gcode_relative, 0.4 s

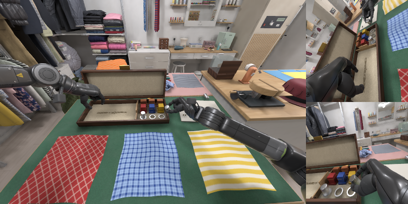R 570 -114 891, 32 70 -64, 95 -26 18, 12, tips 15 27 125, 15 63 126, 7 44 69, -10 41 61, -22 40 55. L 569 259 927, 15 10 -98, -57 82 -1, 26, tips 15 -19 124, 15 -75 125, 6 -43 74, -10 -40 66, -21 -39 59. Base. Head -3 30. Camera 170 -4 1270, 77 -4 -64, -5 -100 1

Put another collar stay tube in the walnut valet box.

T1 G91 G1 X3.1 Y16.3 Z-2.8 A13.5 B2.0 C7.3 S0.0
T2 G91 G1 X0.1 Y-0.3 Z0.0 A0.0 B0.0 C0.0 S25.5
